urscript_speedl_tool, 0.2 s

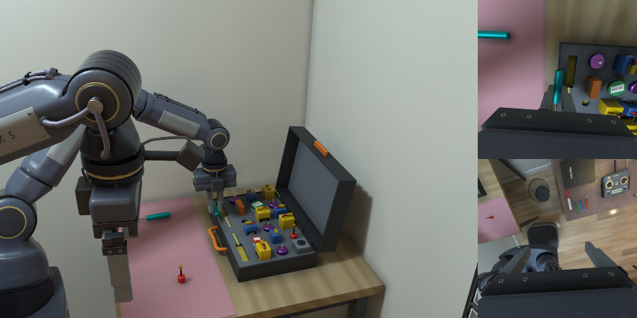R -138 414 505, 0 100 0, 12 0 -99, 110. L -63 794 1188, 0 100 0, 97 0 25, 14. Base. Camera 1669, 0 47 88, 100 0 0

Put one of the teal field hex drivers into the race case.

speedl(in_tool([0.000, 0.000, 0.000, 0.00, 0.00, 0.00]), a=5) # right
rq_move(0) # right
speedl(in_tool([0.088, 0.087, 0.032, 0.01, -0.03, -0.12]), a=5) # left
rq_move(237) # left
set_base([0.000, 0.000, 0.00])
